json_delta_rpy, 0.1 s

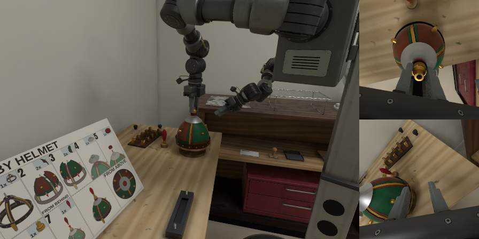R 465 -104 169, 71 32 -63, 5 -91 -41, 36. L 498 87 227, 1 0 -100, -5 -100 0, 25. Base. Camera -79 914 524, 59 -74 -33, -78 -63 1

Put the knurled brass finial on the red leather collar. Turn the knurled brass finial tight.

{"right": {"position": {"x": -5.1, "y": 9.4, "z": -2.3}, "rotation": {"roll": 3.7, "pitch": -0.1, "yaw": -1.2}}, "left": {"position": {"x": 0.7, "y": -0.1, "z": -0.1}, "rotation": {"roll": -0.1, "pitch": 0.1, "yaw": -11.2}, "grip": 0.12}}
